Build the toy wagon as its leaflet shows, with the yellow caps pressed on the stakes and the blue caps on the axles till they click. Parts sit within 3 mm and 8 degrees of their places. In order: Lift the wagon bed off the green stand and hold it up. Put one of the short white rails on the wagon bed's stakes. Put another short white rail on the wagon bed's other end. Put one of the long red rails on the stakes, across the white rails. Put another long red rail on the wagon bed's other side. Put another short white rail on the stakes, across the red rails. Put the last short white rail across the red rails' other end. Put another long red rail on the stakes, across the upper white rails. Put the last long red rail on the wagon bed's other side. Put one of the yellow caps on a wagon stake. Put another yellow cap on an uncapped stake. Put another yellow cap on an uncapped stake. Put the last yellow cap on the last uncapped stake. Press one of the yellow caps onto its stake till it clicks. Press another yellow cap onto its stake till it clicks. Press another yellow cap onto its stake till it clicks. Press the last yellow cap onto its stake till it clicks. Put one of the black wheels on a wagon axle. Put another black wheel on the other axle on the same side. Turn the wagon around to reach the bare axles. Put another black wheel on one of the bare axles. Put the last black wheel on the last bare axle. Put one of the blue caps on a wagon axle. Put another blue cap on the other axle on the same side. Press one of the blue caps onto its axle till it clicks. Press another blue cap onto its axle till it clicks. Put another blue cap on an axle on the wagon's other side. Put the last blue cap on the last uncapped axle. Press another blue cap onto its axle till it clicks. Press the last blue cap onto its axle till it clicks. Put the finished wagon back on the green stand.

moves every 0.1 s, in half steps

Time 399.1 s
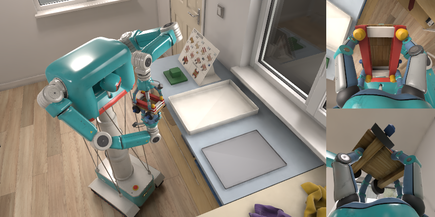C543 R467711484500400500582500443093t500447623i539500623m500553623r458500624e406739455 L467698484502600498517498402112t500563624i562500624m500438624r438500624e498647550

Rm511444479r541501482 Li478505502m499520502r523505502 B445510582
Rm511444479r541501482 L500500498i479505502m499520502r523505502 B451511577
Rm511444479r541501482 Li479505502m499520502r523505502 B459512569
Rm511444479r541501482 Li479505501m499520502r524505501 B471513559
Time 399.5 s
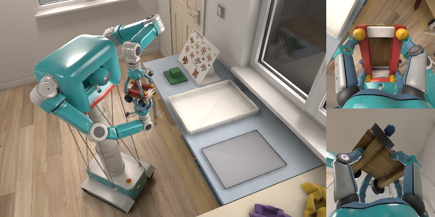C543 R455710505499400500589499455093t500447623i539500623m500553623r458500624e398739468 L455698505502600498531498405112t500563624i562500624m500438624r438500624e477647574

Rm511444479r541501482 Li479505501m499520502r523505501 B483514547
R504498496m511444479r541501482 Li479505502m499520502r523505502
Rm511444479r541501482 L502500498i479505502m499520502r523505502
R500496498500500500500m511444479r541501482 Li479505502m499520502r523505502
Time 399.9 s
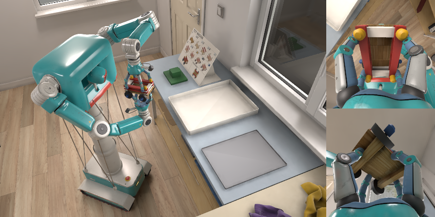C543 R456711513500400500593500462093t500447623i539500623m500553623r458500624e401739472 L455698513502600499538498408112t500563624i562500624m500438624r438500624e471647584

Rm511444479r541501482 L494498495500502500500i479505502m499520502r523505502
Rm511444479r541501482 L492496499i479505502m499520502r523505502
Rm511444479r541501482 Li478505502m499520502r523505502
R500496500m511444479r541501482 Li478505502m499520502r523505502
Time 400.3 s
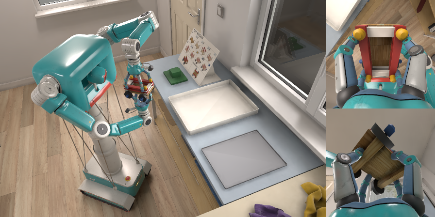C543 R455711513499400500593499462093t500447623i539500623m500553623r458500624e401739472 L455698513502600498538498407112t500563625i562500624m500438624r438500624e471647584

Rm511444479r541501482 Li478505501m499520502r523505501
Rm511444479r541501482 Li479505501m499520502r523505501
Rm511444479r541501482 Li479505501m499520502r523505501
Rm511444479r541501482 L498498502500500500500i479505502m499520502r523505502 B500500500
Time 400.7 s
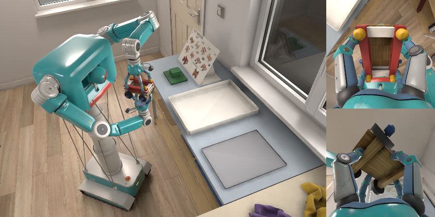C543 R455711513500400500593500462093t500447623i539500623m500553623r458500624e401739471 L455698513502600498538498408112t500563625i562500624m500438624r438500624e471647584

Rm511444479r541501482 Li479505502m499520502r523505502
R498498500500500500500t500531495i458500479m507452487r533501489 Li479505502m499520502r523505502
Rt500511500i484500496m503484500r512500498 L498496502i479505502m499520502r523505502
Rt500499500i501500500m500501500r499500500 L498494502i479505502m499520502r523505502
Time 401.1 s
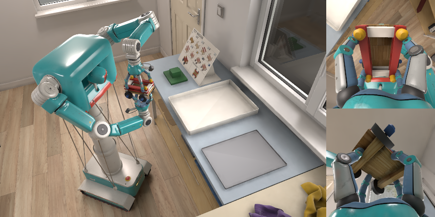C543 R455711513500400500593500462094t500447623i539500623m500554623r458500624e401739471 L455698513502600499538498408112t500563624i562500624m500438624r438500624e471647584

Rt500498500i502500500m500502500r497500500 L498496500i479505502m499520502r523505502
Rt500497500i504500500m500503500r496500500 Li479505501m499520502r523505501
Rt500496500i505500500m500503500r494500500 Li479505501m499520502r524505501
R498496502t500490500i521500500m500512500r480500499 L498492502i479505501m499520502r524505501
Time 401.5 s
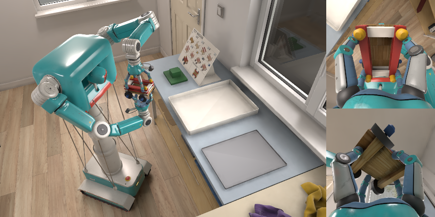C543 R455711512500400500593500462101t500443623i542500623m500557623r455500624e401739471 L455698513502600499538498408112t500563625i562500624m500438624r438500624e471647584

Rt500488501i525500500m500515500r477500500 L498476502i479505502m499520502r523505502
Rt500490500m500511500r482500499 L498458502i479505502m499520502r523505502
Rt500498500m500502500 L498438500i479505502m499520502r523505502
R496498498m500496500 L498424500i479505501m499520502r524505501
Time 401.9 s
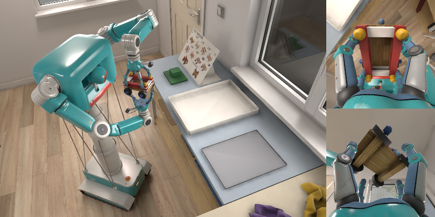C543 R455711513500400500593500462126t500431623i565500624m500571623r434500623e401739471 L455690513502600499538498408112t500563625i562500624m500438624r438500624e469644584

R488498483r499500500 L498428500i479505501m499520502r524505501
R476498461 L496446502i479505501m499520502r524505501
R464498438 L496470502t500487502i479505501m499520502r523505501
R453498421 L498488500i479505502m499520502r523505502
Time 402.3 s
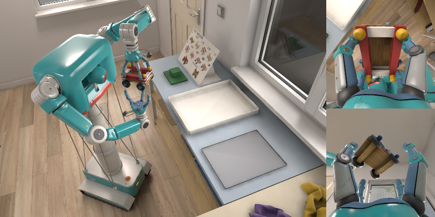C543 R451711505500400500593500462120t500433623i566500624m500566623r433500623e396741462 L455679513502600499538498407112t500563625i562500624m500438624r438500624e467639584

R448498413 Li479505502m499520502r523505502
R446496410 Li479505501m499520502r523505501
R448496413e436506434 Li479505501m499520502r524505501
R452498419e437504446 Li479505501m499520502r524505501
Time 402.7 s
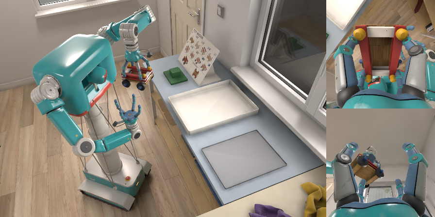C543 R440710485500400500593500462120t500433623i566500624m500566623r433500623e383742445 L455679513502600499538498407112t500563625i562500624m500438624r438500624e466639584

R462498438 Li479505501m499520502r523505501
R474498457 Li479505501m499520502r523505501
R486498479 Li479505501m499520502r523505501
Li479505501m499520502r523505501
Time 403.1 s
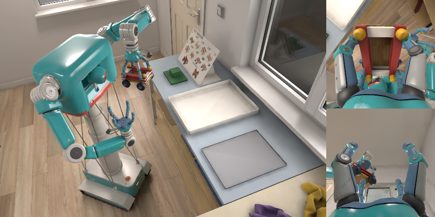C543 R434711475500400500593500462120t500433623i566500624m500566623r433500623e376742438 L455679513502600499538498407112t500563625i562500624m500438624r438500624e467639584

Li479505501m499520502r523505501
Li479505501m499520502r523506501
L497498506i479506501m499520502r523506501
L500504526500504500500i479506501m499520502r523506501
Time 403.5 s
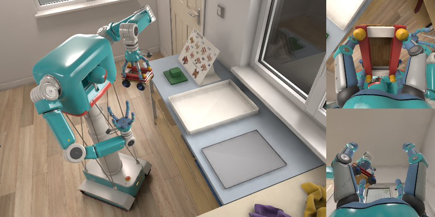C543 R434711475500400500593500462120t500433623i566500624m500566623r433500623e376742438 L455679513502600499538498408112t500563625i562500624m500438624r438500624e467639584

L501512552500510500500i479506501m499520502r523506501
L504520581500514500500i479506501m499520502r523506501
L507528599500518500500i479506501m499520502r523506501
L510532603500520500500i479506501m499520502r523506501
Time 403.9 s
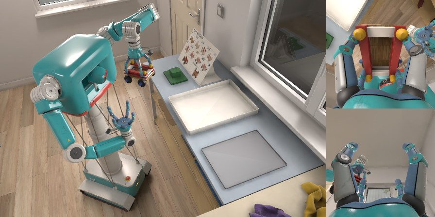C543 R434711475500400500593500462120t500433623i566500624m500566623r433500623e376742438 L456684529502600498529498404112t500563625i562500624m500438624r438500624e472642599

L518536604502522500500i479506501m499520502r523506501
L528540601502522500500i479506501m499520502r523506501
L537542596502520502500i479506501m499520502r523506501
L546544589502520502500i479506501m499520502r523506501
